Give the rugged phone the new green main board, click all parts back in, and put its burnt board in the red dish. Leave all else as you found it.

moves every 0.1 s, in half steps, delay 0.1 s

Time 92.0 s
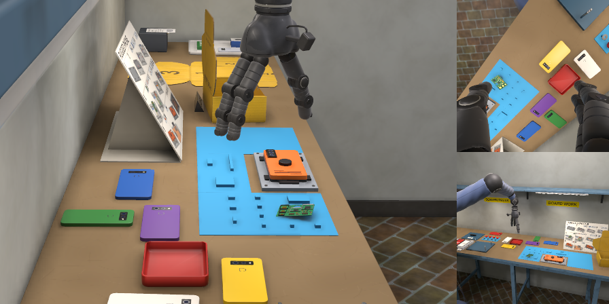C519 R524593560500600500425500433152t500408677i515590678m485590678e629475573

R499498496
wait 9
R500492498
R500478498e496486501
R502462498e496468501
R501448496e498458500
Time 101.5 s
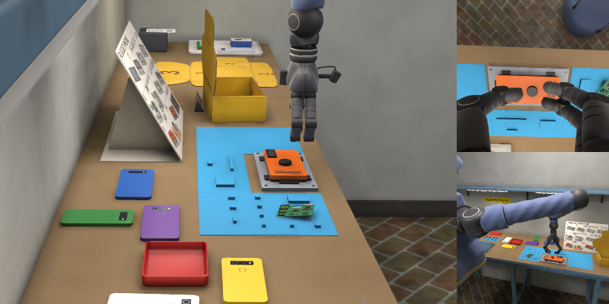C519 R547635659500600500504500400032t500472658i515526660m485526660e629496706

R501508496e503532508
R501502496
R502500498
hold
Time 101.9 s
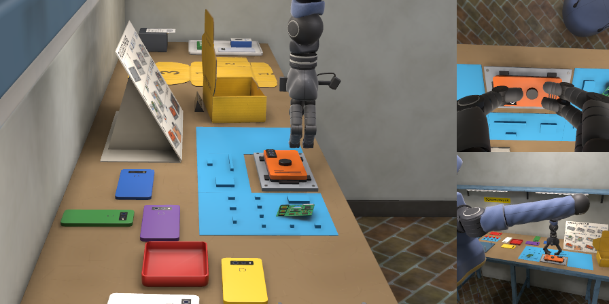C519 R547638659500600500504500400032t500472658i515526660m485526660e630500707

hold
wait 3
R503494495
hold
hold
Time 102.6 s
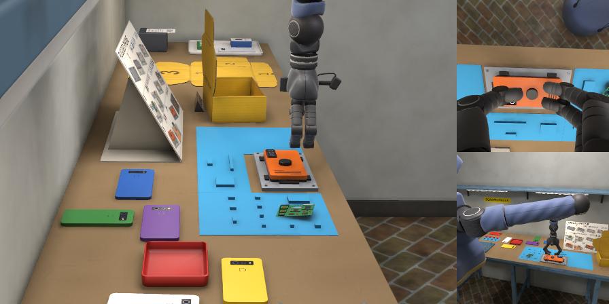C519 R548637659500600500504500400032t500472658i515526660m485526660e630499707

R502496498
hold
R500496498
R494496497e496510499
R486498498500498500500e492520497
R475506497e485530496
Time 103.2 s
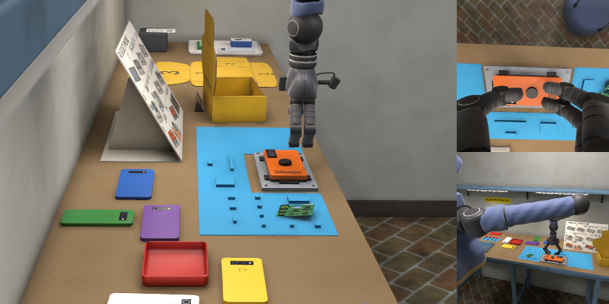C519 R546637659500600500504500400032t500472658i515526660m485526660e629501707

R467516499e472534490
R473534498e470534488
R486544498e476528489
R498540498500498502500
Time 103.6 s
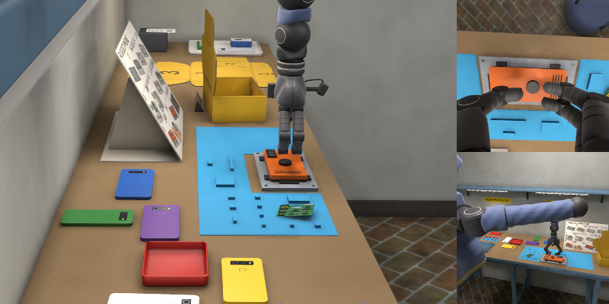C519 R540644659500600500505500400032t500472658i515526660m485526660e624506705

R502530498
R502518498
R501512496
R502508498
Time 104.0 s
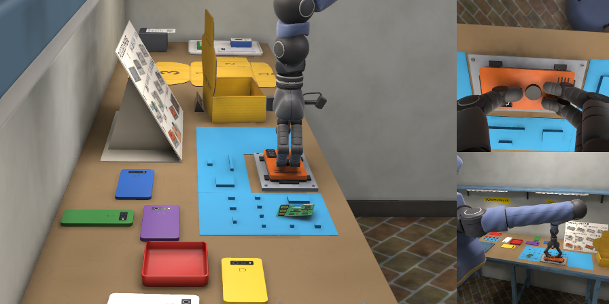C519 R540649659500600500506500400032t500472658i515526660m485526660e623509704

R502504498500498500500
hold
Rt500500501
hold
Ri500501501m500501501
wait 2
R502500498t500505501i500496501m500496501
R502498498
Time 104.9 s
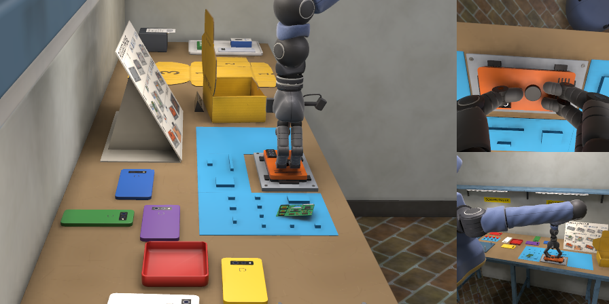C519 R540650659500600500506500400032t500472658i515526660m485526660e623510704

Ri500495500m500495500
Rt500499500i500495500m500495500
Rt500498500i500495500m500495500
Ri500495500m500495500
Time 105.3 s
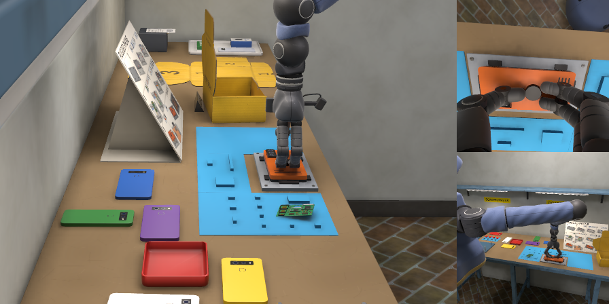C519 R540649659500600500506500400022t500476658i515521660m485520660e623509704

Ri500495500m500495500
Ri500495500m500495500
Rt500505498i500497498m500497498
Rt500515493i500490494m500490494
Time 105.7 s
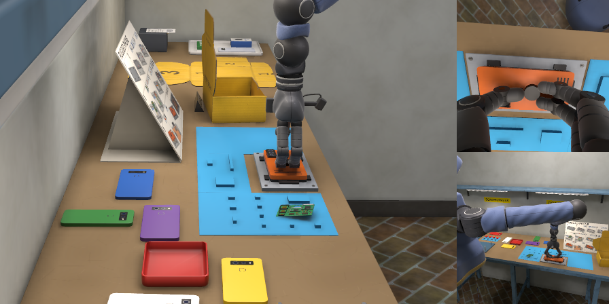C519 R540649659500600500507500400020t500474659i515517661m485517661e623509704

Rt500523487i500483490m500483490
R502496502t500525485i500480488m500480488
R502492500t500525485i500478487m500478487
R502490500i500477487
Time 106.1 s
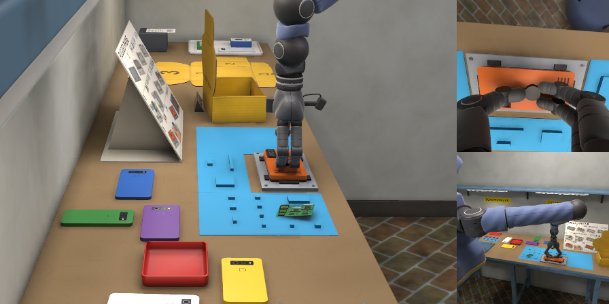C519 R540649659500600499507499400018t500477658i515518661m485518661e623509705

R502486500502500500500m500477486
R502484500
R502482498
R502486498
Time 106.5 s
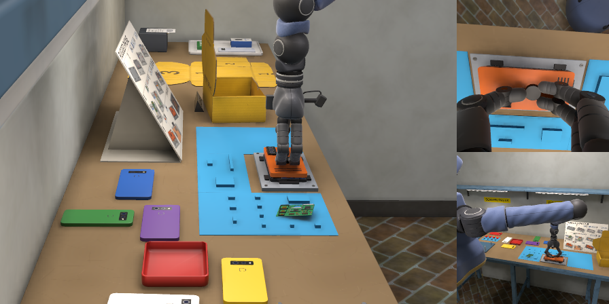C519 R540647659500600500506500400018t500478659i515518661m485518661e624508705

R502486498
R502488498
R501488496
hold
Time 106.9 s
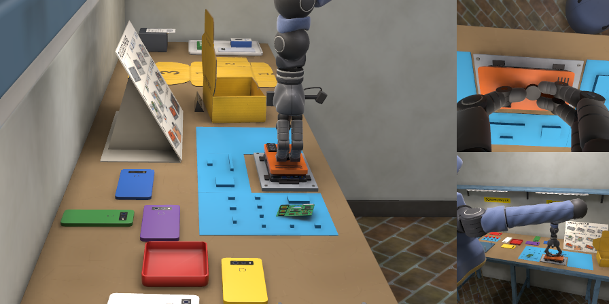C519 R540645659500600500507500400018t500478659i515518661m485518661e624508705

R502494498
hold
hold
R497496505t500523485i500478487m500478487
R491494511t500522486i500479488m500479488
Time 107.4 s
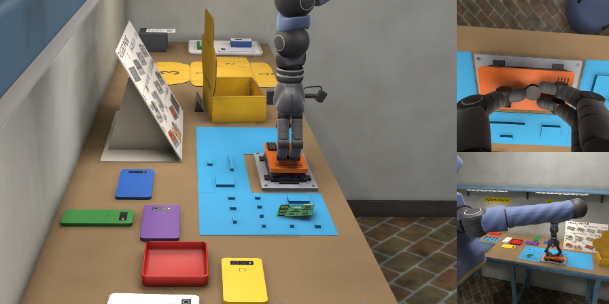C519 R540645660500600500507500400018t500478659i515518661m485518661e624507705

R483494525i500480488m500480488
R473496538t500521487e491502495
R459496556t500520487e487498492
R449496568t500520488i500481489m500481489e480504489
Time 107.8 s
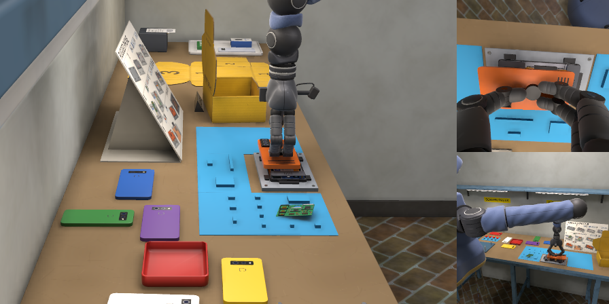C519 R534645668500600500507500400018t500478659i515518661m485518661e623507704

R442496579e476506485
R439496583e469510482
R439496583
R437494586e467530480
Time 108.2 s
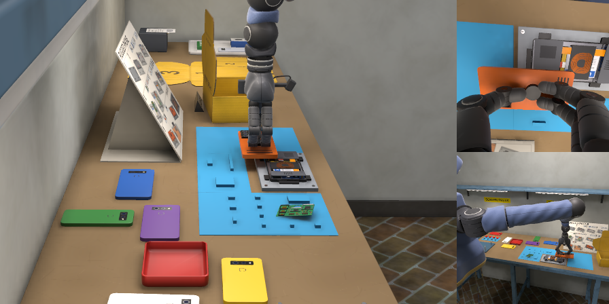C519 R521644686501600499507499400018t500478659i515518661m485518661e617508701

R439498585502502502500e462538477
R439498585
R437496584
R439500583
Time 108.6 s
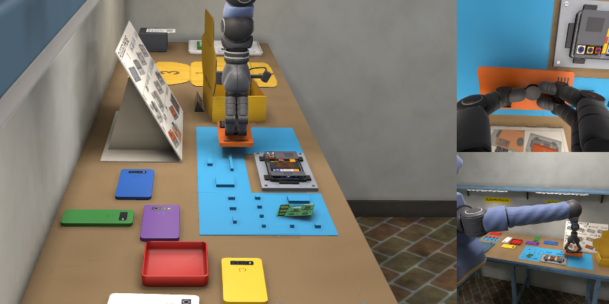C519 R508645704501600499506499400018t500478659i515518661m485518661e608514695

R446508576
R454520563
R473530538
R488532516
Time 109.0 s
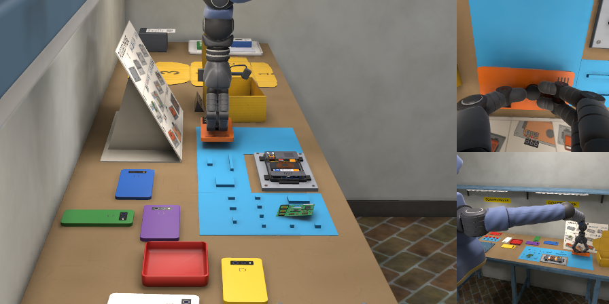C519 R498649718501600499506499400018t500478659i515518661m485518661e596521684

R501526504
R502514498e488540486
R503506495e490532487
R504504497
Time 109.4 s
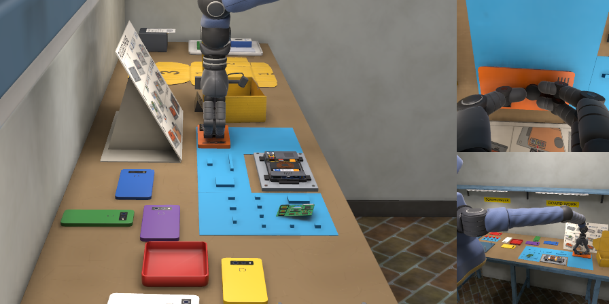C519 R498653719500600500506500400018t500477659i515518661m485518661e595526683

hold
hold
R503504495500500500500t500515491i500485492m500485492
R503502495t500505498i500495498m500495498
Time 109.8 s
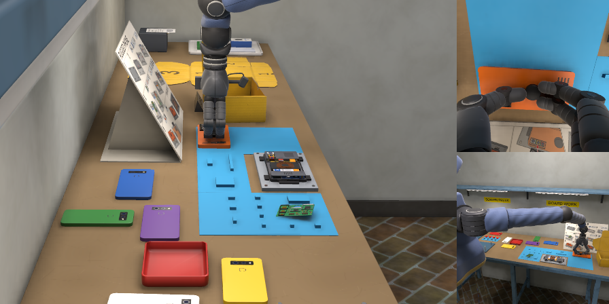C519 R498653719500600500506500400018t500477659i515518661m485518661e595526683

R503494495t500499500i500501500m500501500
R503486495t500498500i500502500m500502500
R507468489t500496500i500504500m500504500
R515454478t500495500i500505500m500505500
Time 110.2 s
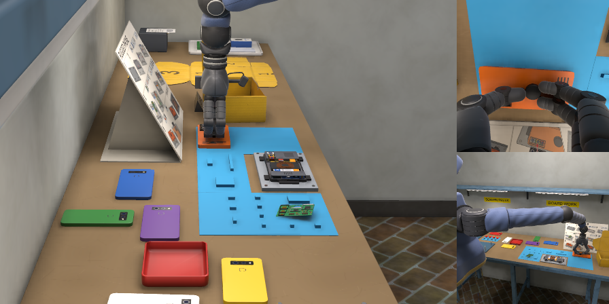C519 R498651718500600500506500400022t500475659i515520661m485519661e597524685

R530456453t500495500i500508499m500508499
R543470431t500498500i500506499
R553482416i500503499m500504499
R556492407
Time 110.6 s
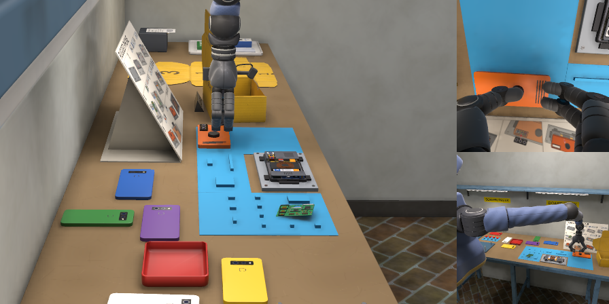C519 R506644706499600501506501400033t500471659i515527660m485527660e608517695

R555498405e534490526
R557500405e529494520
R559500405
R557498405
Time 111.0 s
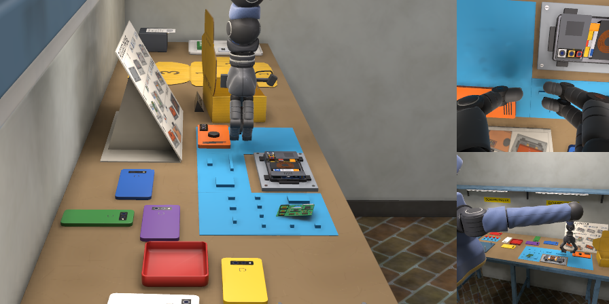C519 R517644686499600501506501400033t500471659i515527660m485527660e617515701

R557498405
R557498405
R557500405e509504505
R557498405e502500500
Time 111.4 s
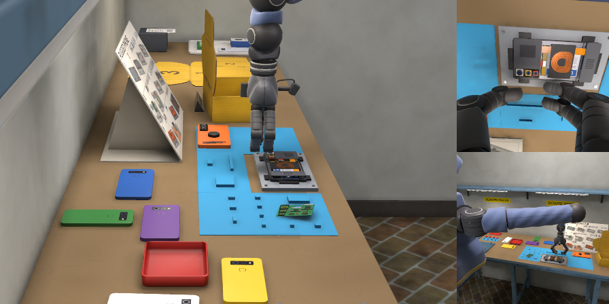C519 R529645666499600501506501400033t500471659i515527660m485527660e621515704

R552498410
R549498416
R543502431
R531500447
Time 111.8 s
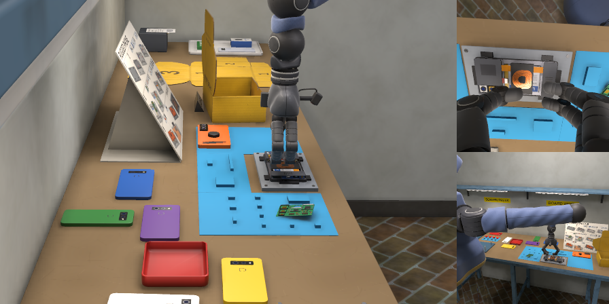C519 R539645649499600501506501400033t500471659i515527660m485527660e622515704

R520506467
R511510480
R505510493
R502506498
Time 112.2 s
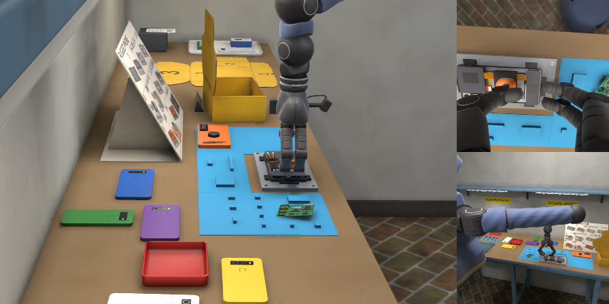C519 R541647645500600500506500400033t500471659i515527660m485527660e621517703

R502500498
hold
hold
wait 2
R500504498t500504499i500498499m500498499
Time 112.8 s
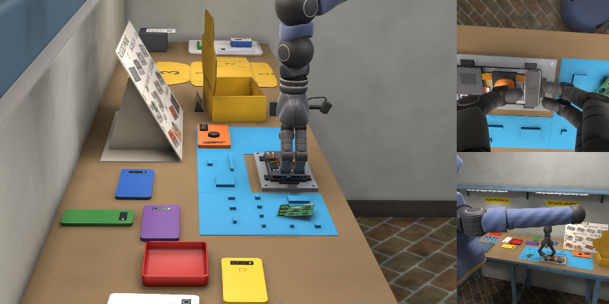C519 R541647645500600500506500400033t500471659i515527660m485527660e621517703

R500510498t500510496i500494497m500494497
R500510498t500504499i500498499m500498499
R502504500t500508497i500493498m500493498
R502504498t500497502i500500502m500500502
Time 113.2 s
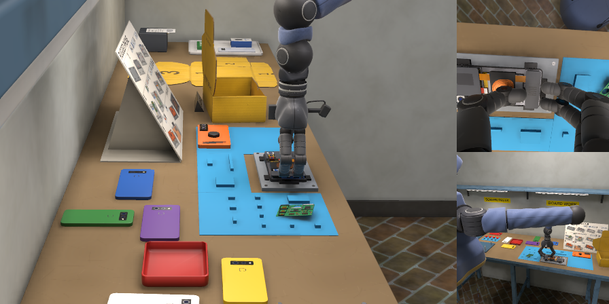C519 R541650645500600500506500400022t500479657i515523658m485523658e620518703

R504504497t500502500i500497500m500497500
Rt500495503i500503502m500502502
Ri500502501
R502498498t500495502
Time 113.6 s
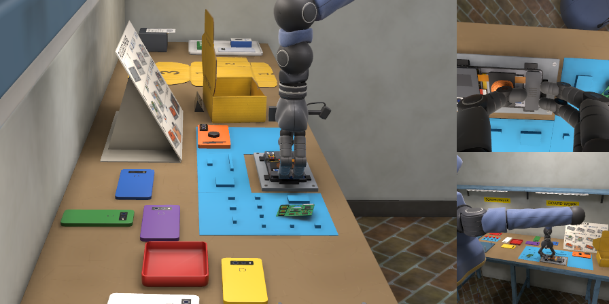C519 R541650645500600500506500400022t500478657i515522660m485522660e620519703

hold
Rt500496502
Rt500498501
Rt500505500i500496500m500496500
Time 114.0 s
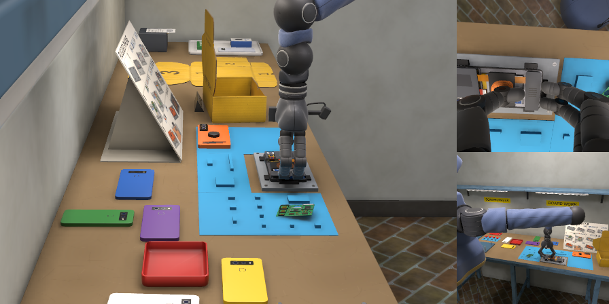C519 R541651645500600500506500400026t500475659i515523660m485523660e620519703

Rt500506500i500495500m500495500
Ri500495500m500495500
Rt500501500i500495500m500499500
Rt500500499i500499499m500498499
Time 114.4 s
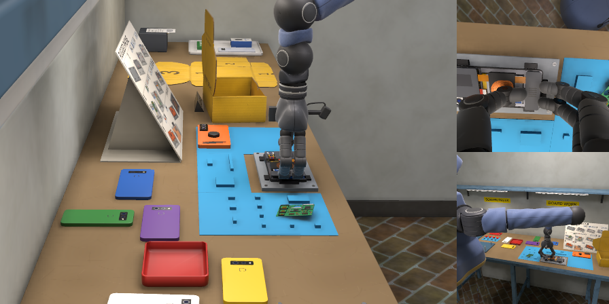C519 R541650645500600500506500400018t500479659i515519661m485520661e620519703

Rt500502498i500498498m500497498
Rt500503498i500497498m500496498
Rm500497499
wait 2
R502496498t500502499
R502492498
R502490500
R502486500
R502484498
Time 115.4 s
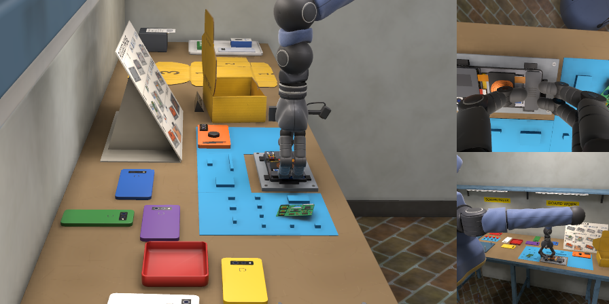C519 R541650645500600500506500400017t500479658i515518660m485518660e621518703

R502488498
R500490498
R500488498
R500488498
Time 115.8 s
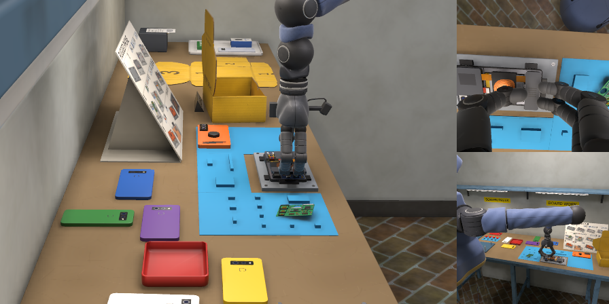C519 R541648645500600500506500400017t500479658i515518660m485518660e621518704

R502490498
Re495494495
hold
hold
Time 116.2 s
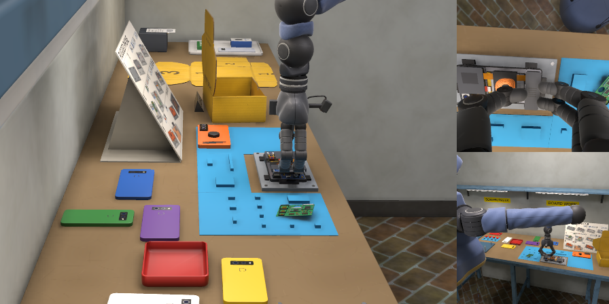C519 R541647645500600500506500400017t500479658i515518660m485518660e621517703

hold
R500492502
R501488510
R502488528
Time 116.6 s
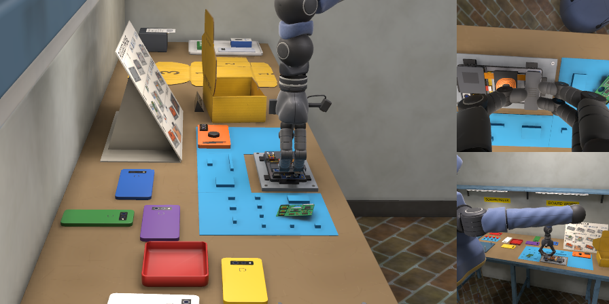C519 R541646646500600500506500400017t500479658i515518660m485518660e622516704

R502490544t500503499m500497499
R501492564e529492516
R501494581
R501496593i500498500
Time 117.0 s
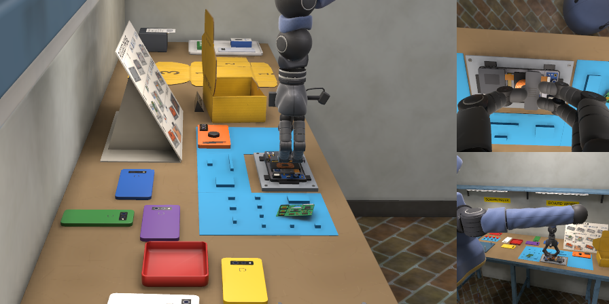C519 R541645659500600500506500400016t500479658i515518660m485518660e628515707

R502496599502500500500
R502498599e533500518
R502496601e531498516
R502496601e526498513
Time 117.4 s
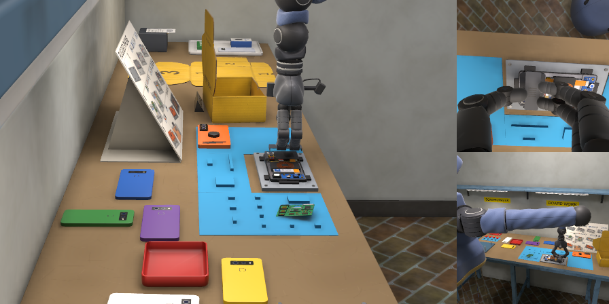C519 R541645681500600500506500400016t500479658i515518660m485518660e636514711

R502496601
R500496603
R500496601
R502498599e506502503
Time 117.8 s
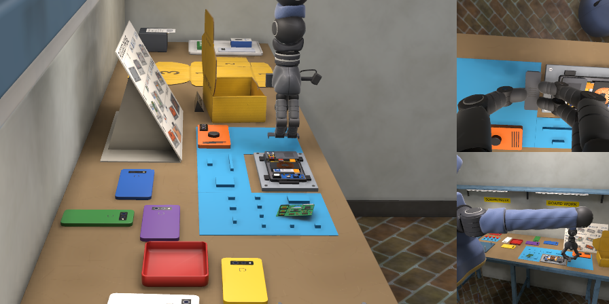C519 R541645703500600500506500400016t500479658i515518660m485518660e640515713

R502500599e502504502
R500510587e494510499
R502524570
R502532540502498502500
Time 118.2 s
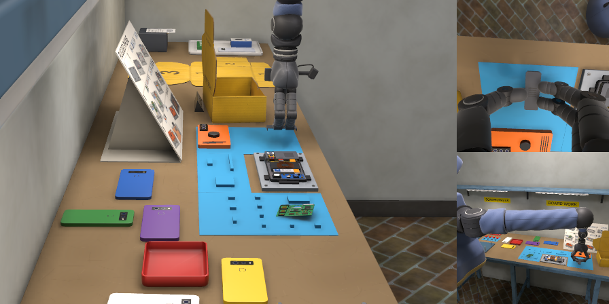C519 R542648722500600500506500400016t500479658i515518660m485518660e640516713

R502532514
R502524502
R500512498
R501504496500500500500
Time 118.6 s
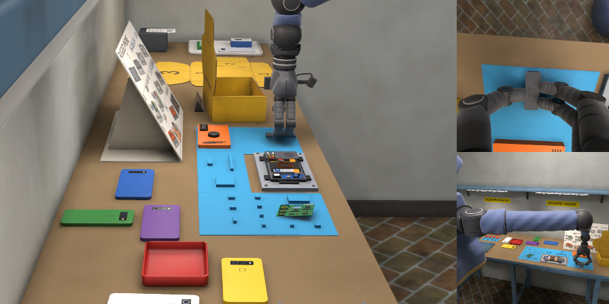C519 R542654724500600500507500400016t500479658i515518660m485518660e640519713

R502502498
hold
hold
Rt500502499m500498499
Rt500501500i500499500m500499500
